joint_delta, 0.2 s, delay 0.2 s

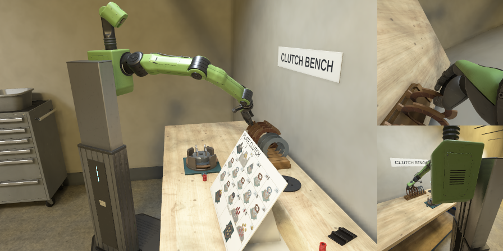R joints -45 91 60 36 46, 391 -666 156, 29 -34 -89, 78 63 2, 13, tips 15 33 124, 24 60 125, 6 60 125, -10 40 66. Torso joints 831. Base. Camera -1039 -1125 646, 81 49 -32, 51 -86 -5

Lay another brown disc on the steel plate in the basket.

R518479523447454499t500500500i500500501m500500500r500500500 B500500500
